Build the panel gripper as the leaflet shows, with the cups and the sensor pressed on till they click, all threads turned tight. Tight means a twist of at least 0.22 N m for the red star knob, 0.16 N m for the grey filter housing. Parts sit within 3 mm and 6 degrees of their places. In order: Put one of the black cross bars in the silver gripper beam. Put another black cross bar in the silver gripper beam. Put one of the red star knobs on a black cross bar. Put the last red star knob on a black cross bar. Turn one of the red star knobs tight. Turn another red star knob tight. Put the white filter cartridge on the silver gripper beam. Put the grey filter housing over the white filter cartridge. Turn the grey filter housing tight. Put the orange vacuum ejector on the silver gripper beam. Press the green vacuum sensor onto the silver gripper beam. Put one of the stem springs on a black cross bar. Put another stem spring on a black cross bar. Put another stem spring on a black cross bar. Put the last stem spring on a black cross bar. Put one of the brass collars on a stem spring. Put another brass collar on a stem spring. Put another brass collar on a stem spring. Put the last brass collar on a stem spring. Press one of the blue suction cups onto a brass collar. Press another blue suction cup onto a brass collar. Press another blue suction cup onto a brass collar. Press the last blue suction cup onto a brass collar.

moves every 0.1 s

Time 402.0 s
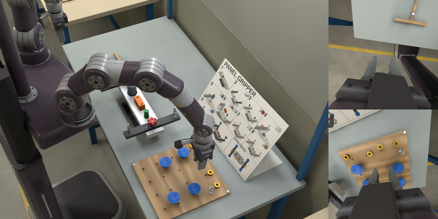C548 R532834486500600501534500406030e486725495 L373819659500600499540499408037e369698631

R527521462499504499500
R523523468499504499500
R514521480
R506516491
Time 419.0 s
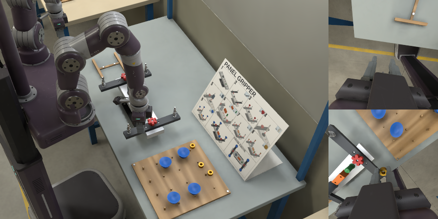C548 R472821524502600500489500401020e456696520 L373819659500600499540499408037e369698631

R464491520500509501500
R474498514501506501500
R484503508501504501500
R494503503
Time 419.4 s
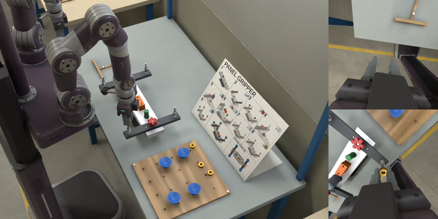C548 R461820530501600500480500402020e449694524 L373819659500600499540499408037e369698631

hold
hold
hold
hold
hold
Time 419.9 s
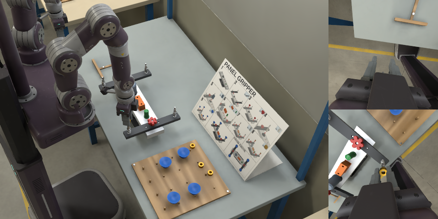C548 R460820531501600500479500402020e449694525 L373819659500600499540499408037e369698631

hold
R500500499
hold
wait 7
R500501500
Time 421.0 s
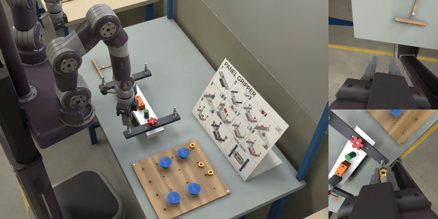C548 R460820531501600500479500402020e449694525 L373819659500600499540499408037e369698631

R500503500
R500504500
R500505500
R499505500
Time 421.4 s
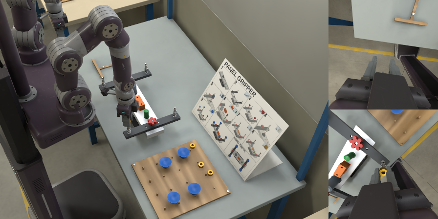C548 R460822531500600500479500402020e450696526 L373819659500600499540499408037e369698631

R499505499
R500505499
R500505499e507504503
R499505499e509504505
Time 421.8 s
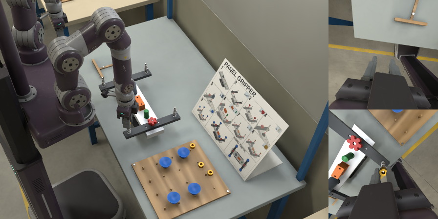C548 R460825531500600500479500402020e452698527 L373819659500600499540499408037e369698631

R500505499e507505504
R500505499e506504504 Le500500499
R500505499e506505504
R500505499e507505505 Le500500498
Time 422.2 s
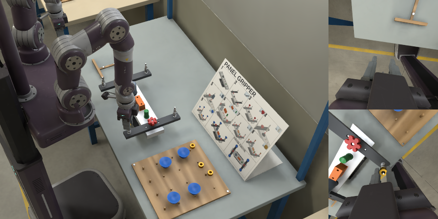C548 R460828531500600500479500402020e455700528 L373819659500600499540499408037e369698631

R500505499e507505504
R500504499e507504504 Le500500499
R500504499
R499503499
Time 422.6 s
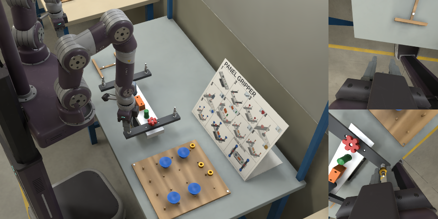C548 R460830531501600500479500402020e458702530 L373819659500600499540499408037e369698630

hold
R499501499
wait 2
R500500499
hold
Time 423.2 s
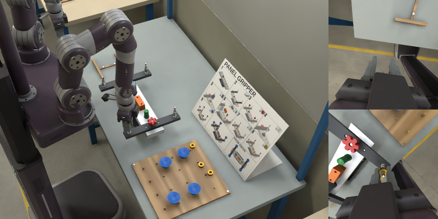C548 R460830531501600500479500402020e458702530 L373819659500600499540499408037e369698631

hold
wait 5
R500500499500500500513
hold
hold
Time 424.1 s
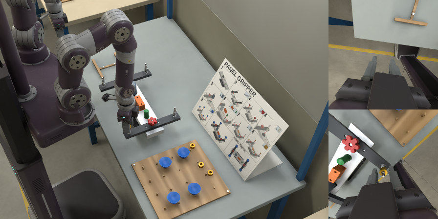C548 R460830531501600500479500402033e458702530 L373819659500600499540499408037e369698630

hold
R499498499
R499494499
R501489499
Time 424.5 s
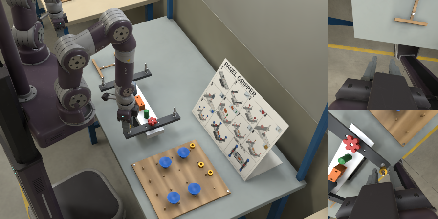C548 R460828531501600500479500402033e458701530 L373819659500600499540499408037e369698631

R509481495500496500500e496483490 Le500500499
R519477491500493500503
R532486485500491500500
R541499480500491500500
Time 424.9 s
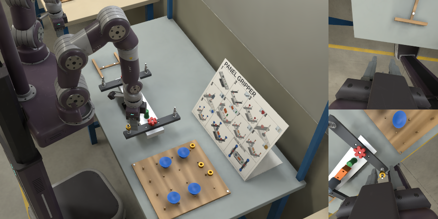C548 R470821526501600500490500401036e457695523 L373819659500600499540499408037e369698630

R545507478500492500500
R547511479500493500500
R546513478500493500500
R545514478499492499500
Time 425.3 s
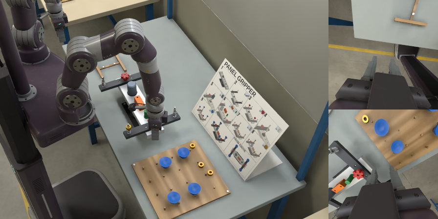C548 R490826517500600501501501400036e469701515 L373819659500600499540499408037e369698630

R544514478499492499500
R544513478499493499500
R545513478500493499500
R545514479500493499500
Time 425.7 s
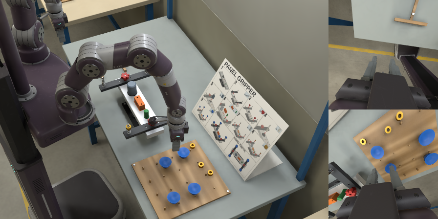C548 R510833509499600501512501401036e479710509 L373819659500600499540499408037e369698630

R545514479499493499500
R545513479499492499500
R545513478500492499500
R544514479500493499500
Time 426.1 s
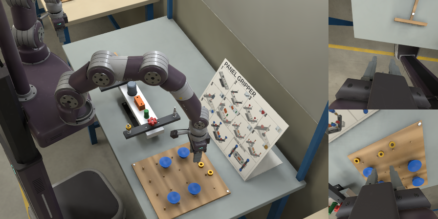C548 R529839500499600501523501403036e488722504 L373819659500600499540499408037e369698630

R540515481499493498500
R534515483499494498500
R523513488500496499500
R512511494500498499500
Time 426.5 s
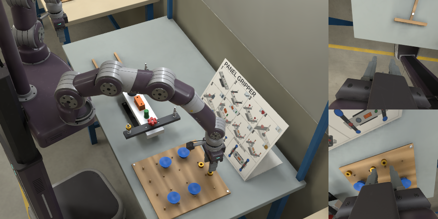C548 R542845494499600501530501405036e494736500 L373819658500600499540499408037e369698630

hold
R500501499
hold
hold
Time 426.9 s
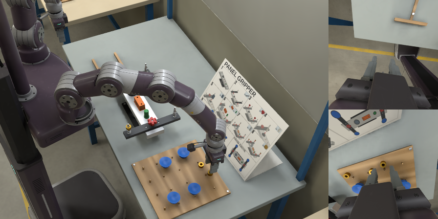C548 R543846494500600501530501405036e494738499 L373819658500600499540499408037e369698630

R500505500 Le500503495
R500512500
R499518500
R499521500
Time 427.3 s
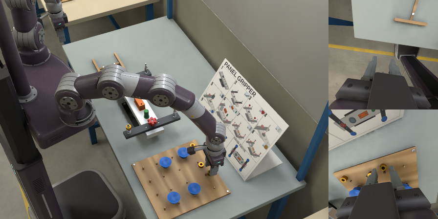C548 R543852494500600501530501405036e495743499 L373819658500600499540500408037e369699629

R499520500
R499514500499500499500
R499506500
R499501500
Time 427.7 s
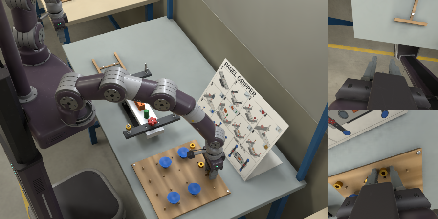C548 R543857494501600500530500405036e495749500 L373819658500600499540499408037e369699629

hold
R499499500500500500464
R499499500
hold
hold
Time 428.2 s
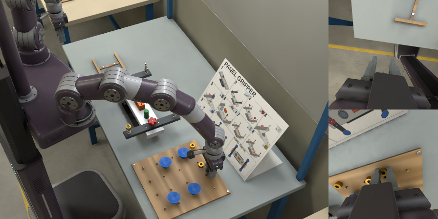C548 R543857494501600500530500405021e495749500 L373819658500600499540499408037e369699629

R499496500
R499489500
R498479502500498500500
R495469506500495500500
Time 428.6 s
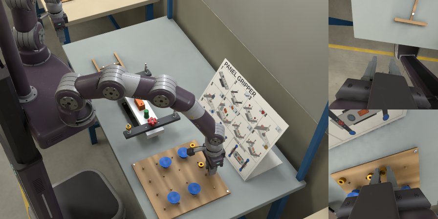C548 R543851494501600500532499405021e495744500 L373819658500600499540500408037e369699629

R489464516500493500500
R482465528501491500500
R477469537501490501500
R474474542500490501500
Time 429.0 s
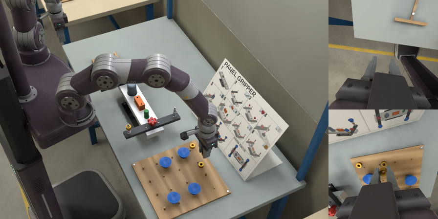C548 R535838507502600500545499411021e490728506 L373819658500600499540499408037e369699629

R473478544500490501500
R473480544501490501500
R473481544501490501500
R473481544500490501500
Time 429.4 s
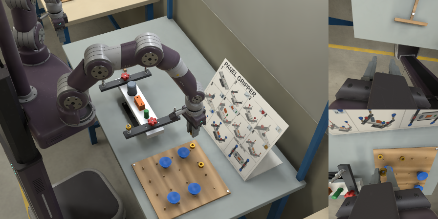C548 R524829526502600500557499418021e483716518 L373819659500600499540499408037e369699629

R472481545500491501500
R472480545501491501500
R473482543501490501500
R475485540501491501500
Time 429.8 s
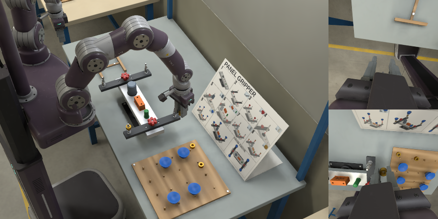C548 R513821545502600500568499427021e474708529 L373819659500600499540499408037e369699629

R480491532501493501500
R487498521501495501500
R493502511500497501500
hold
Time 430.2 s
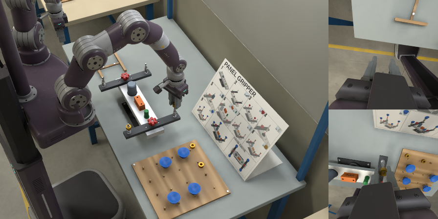C548 R508821554501600500573500431021e471707535 L373819659500600499540499408037e369699629

R499500500
hold
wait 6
R499500499
R500502499
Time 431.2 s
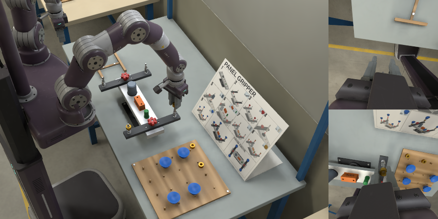C548 R508821554501600500573500431021e471707535 L373819659500600499540499408037e369699629

R500504499
R500505499
R499505499
R499504499
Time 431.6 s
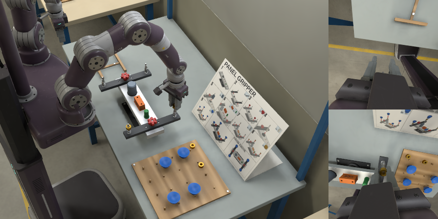C548 R508823554500600500573500431021e472708536 L373819659500600499540499408037e369699629

R499504499
R500505499
R500505499
R500504500
